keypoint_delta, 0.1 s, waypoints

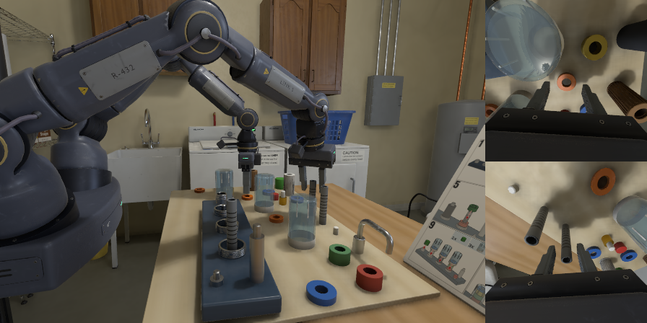R 193 188 673, 15 96 25, -86 0 51, 38. L 15 230 818, 0 100 0, 11 0 99, 57. Base. Camera 280, 0 17 99, 100 0 0

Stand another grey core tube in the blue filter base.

R500500500479501512520500488 L500499500 B500500500
